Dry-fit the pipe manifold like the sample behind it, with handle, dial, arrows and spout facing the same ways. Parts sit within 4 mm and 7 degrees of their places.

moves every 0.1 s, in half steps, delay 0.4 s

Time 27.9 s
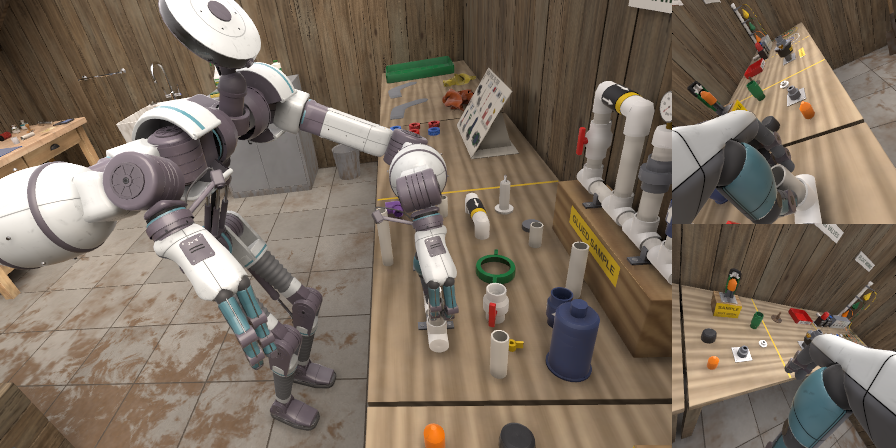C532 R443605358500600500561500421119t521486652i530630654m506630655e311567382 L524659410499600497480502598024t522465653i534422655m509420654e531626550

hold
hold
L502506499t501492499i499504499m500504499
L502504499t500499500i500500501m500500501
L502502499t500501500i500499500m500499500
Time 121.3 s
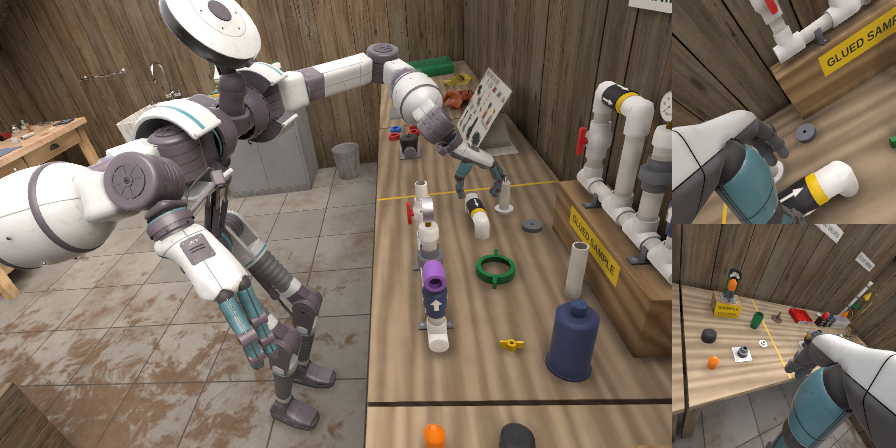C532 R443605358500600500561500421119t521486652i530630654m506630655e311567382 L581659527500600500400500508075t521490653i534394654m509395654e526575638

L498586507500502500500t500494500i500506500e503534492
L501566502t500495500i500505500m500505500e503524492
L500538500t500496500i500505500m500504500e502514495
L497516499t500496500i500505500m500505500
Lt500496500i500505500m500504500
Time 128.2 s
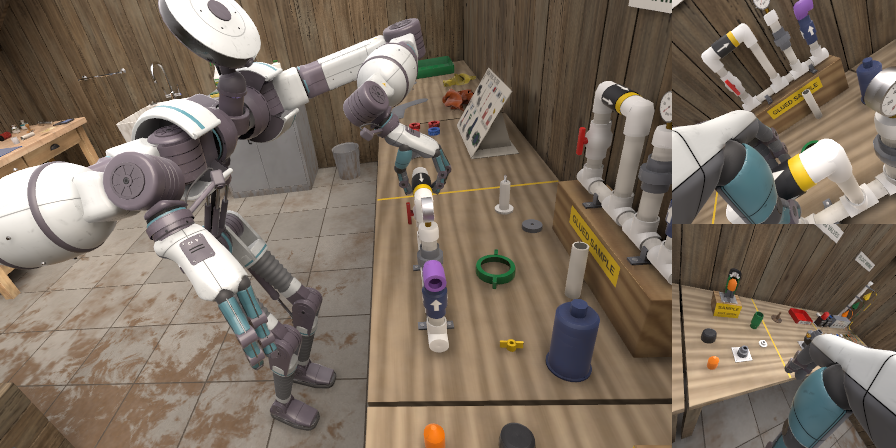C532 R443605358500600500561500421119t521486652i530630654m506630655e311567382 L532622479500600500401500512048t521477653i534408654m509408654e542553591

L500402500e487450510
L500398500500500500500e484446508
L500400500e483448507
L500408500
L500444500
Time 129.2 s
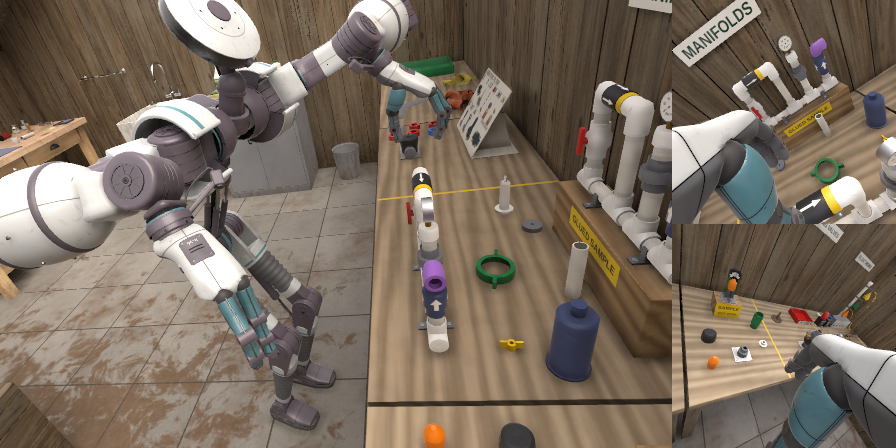C532 R443605358500600500561500421119t521486652i530630654m506630655e311567382 L531586479500600500401500512070t521487653i534397654m509397654e537535594

hold
hold
hold
hold
hold
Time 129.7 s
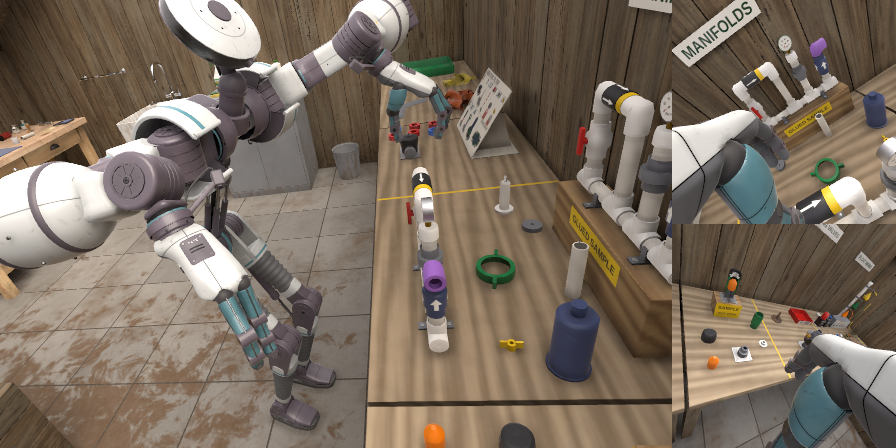C532 R443605358500600500561500421119t521486652i530630654m506630655e311567382 L532586479500600500401500512070t521487653i534397654m509397654e537535594

hold
hold
hold
hold
hold
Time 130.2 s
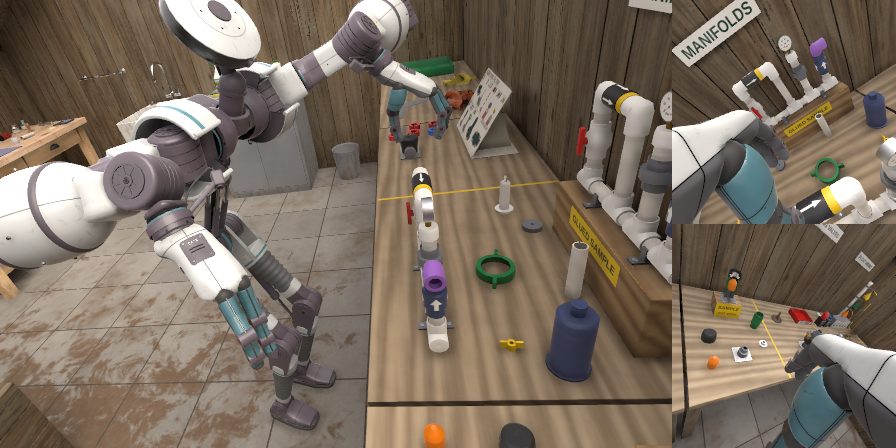C532 R443605358500600500561500421119t521486652i530630654m506630655e311567382 L532586479500600500401500512070t521487653i534397654m509397654e537535594

hold
hold
hold
hold
hold
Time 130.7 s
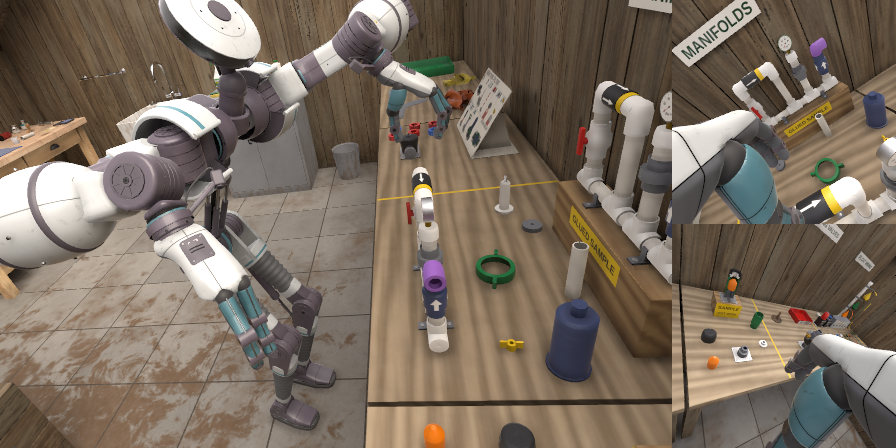C532 R443605358500600500561500421119t521486652i530630654m506630655e311567382 L532586479500600500401500512070t521487653i534397654m509397654e537535594

done
